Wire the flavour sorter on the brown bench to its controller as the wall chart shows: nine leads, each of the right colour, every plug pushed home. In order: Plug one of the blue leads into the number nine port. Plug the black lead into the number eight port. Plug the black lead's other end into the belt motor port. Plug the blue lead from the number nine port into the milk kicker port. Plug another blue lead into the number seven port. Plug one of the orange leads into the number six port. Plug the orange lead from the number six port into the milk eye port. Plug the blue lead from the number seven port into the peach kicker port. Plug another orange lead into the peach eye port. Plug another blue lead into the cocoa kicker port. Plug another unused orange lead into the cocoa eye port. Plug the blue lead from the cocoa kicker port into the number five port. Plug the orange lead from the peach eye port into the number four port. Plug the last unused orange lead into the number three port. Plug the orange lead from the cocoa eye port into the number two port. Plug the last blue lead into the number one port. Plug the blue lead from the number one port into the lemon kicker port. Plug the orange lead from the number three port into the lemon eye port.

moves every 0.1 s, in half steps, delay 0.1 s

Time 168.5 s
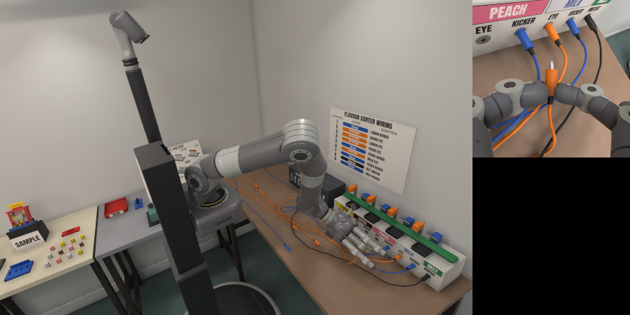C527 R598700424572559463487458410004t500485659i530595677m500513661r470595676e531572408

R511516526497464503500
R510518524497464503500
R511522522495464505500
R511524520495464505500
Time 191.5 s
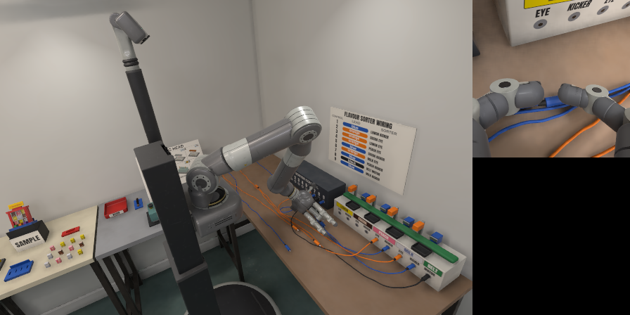C527 R572707481571569484496482402013t500480658i530625657m500517660r470625657e541574444

R489494516502538501500
R492496514502538501500
R494494515500538500500
R492496514499538502500e498504545
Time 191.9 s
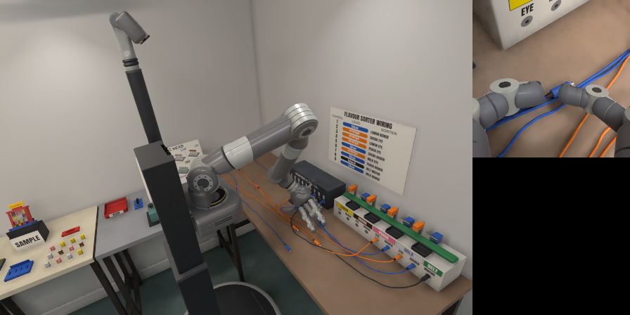C527 R570705483563570466468483407013t500480658i530625657m500517660r470625657e541574454

R492496514499536502500e498506537
R492496514499536502500e496504536
R490498514502538501500e497508534
R492498514502538501500e498508531
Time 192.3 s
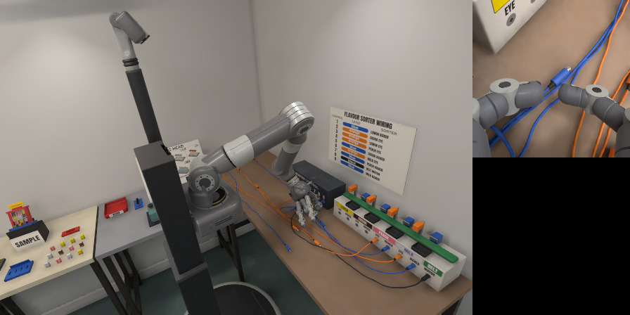C527 R568704486550570450443483419013t500480658i530625657m500517660r470625657e540575463

R492498512501536502500e496506528
R492496512499536502500e497508526
R492498512500536500500e500512523
R492500512502536501500e500514521
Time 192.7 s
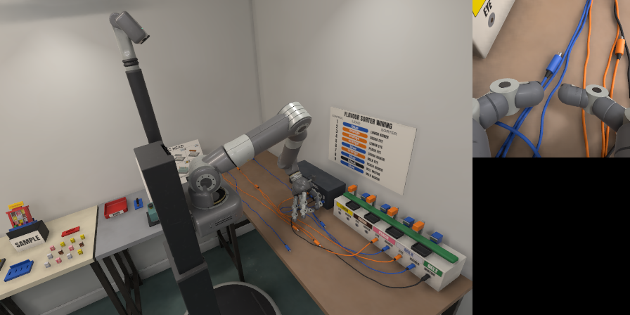C527 R566704489534571438423483438013t500480658i530625657m500517660r470625657e540577470

R493500510501538502500e499512518
R494504507501538502500e500514515
R496506505500534500500e503518511
R498504501500520500500
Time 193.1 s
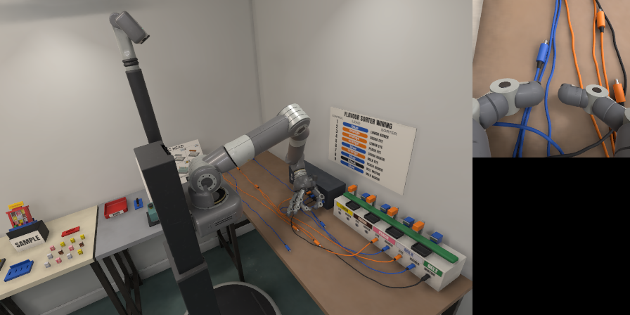C527 R564704491515572432409483462013t500480658i530625657m500517660r470625657e540580474

hold
hold
R500500500
R502502499500498500500t500499500m500502500
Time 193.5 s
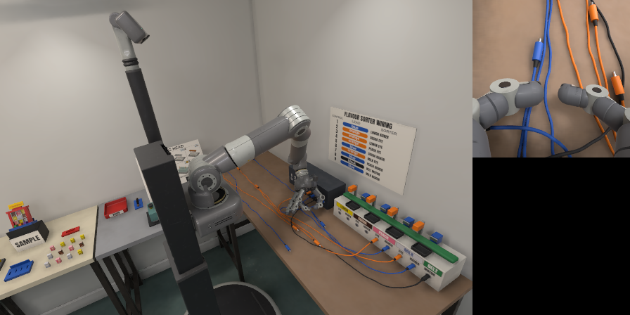C527 R563705491511572432407483468013t500480658i530625657m500517660r470625657e540581474

R508508486500490500500
R514518471500482500500
R518522466501480498500
R518522466501478498500
